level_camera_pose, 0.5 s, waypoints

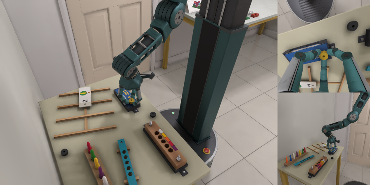R -39 636 669, -1 100 0, -28 -1 -96, 19, tips 0 -17 152, 16 9 152, -16 9 152. Base. Camera 678, -1 66 75, 100 1 0
R490659417499600500472499404019t500500500i500500500m500500500 B500500500

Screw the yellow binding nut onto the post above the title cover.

R490659417500600500402500481005t500512495i488490493m510492495 B501500500
